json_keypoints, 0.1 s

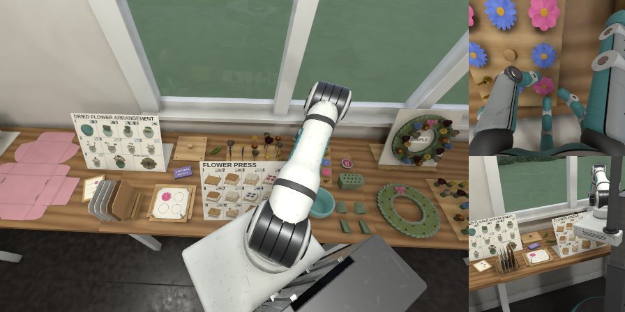R 396 -529 51, -5 5 -100, 99 -11 -6, 42, tips 0 -29 146, 112 -36 130, 17 23 147, -17 24 146, -112 -37 130. Base. Camera 4 146 943, 49 -30 -82, -52 -86 0
{"arm": {"points": [403.0, -535.9, 171.1, 365.7, -525.9, 53.3, 427.2, -532.8, 49.5], "thumb": [0.0, -28.9, 146.2], "index": [111.6, -36.3, 130.4], "middle": [17.1, 23.2, 146.8], "ring": [-17.1, 23.7, 146.5], "little": [-112.4, -36.7, 129.6]}, "base": [0.0, 0.0, 0.000]}

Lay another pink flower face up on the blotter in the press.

{"arm": {"points": [399.9, -536.7, 168.1, 367.3, -533.3, 48.6, 429.3, -538.2, 47.7], "thumb": [0.0, -29.0, 146.2], "index": [113.3, -36.8, 129.5], "middle": [17.0, 23.9, 146.7], "ring": [-17.1, 23.8, 146.4], "little": [-112.6, -36.9, 129.4]}, "base": [0.1, 0.1, 0.000]}
